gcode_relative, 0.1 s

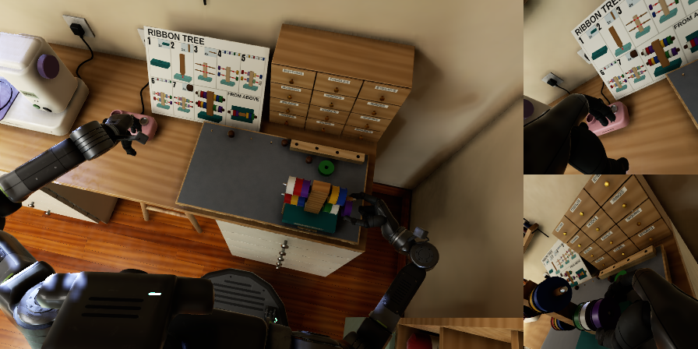R 402 -323 131, 1 98 -19, 99 -4 -14, 42, tips 14 17 124, 23 74 125, 6 74 125, -10 43 56, -22 42 51. L 475 317 187, 0 0 -100, -98 -21 0, 58, tips 15 -10 124, 24 -83 125, 6 -83 126, -10 -40 66, -21 -39 59. Base. Camera 77 -132 1059, 38 7 -92, 18 -98 0

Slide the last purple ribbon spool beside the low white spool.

T1 G91 G1 X-0.5 Y3.1 Z-0.2 A0.0 B0.0 C0.0 S26.9
T1 M100 (thumb) 0.0 3.0 -1.1
T1 M100 (index) 0.2 -1.8 0.0
T1 M100 (middle) 0.0 -2.1 -1.0
T2 G91 G1 X0.0 Y0.0 Z0.0 A0.0 B0.0 C0.0 S58.0
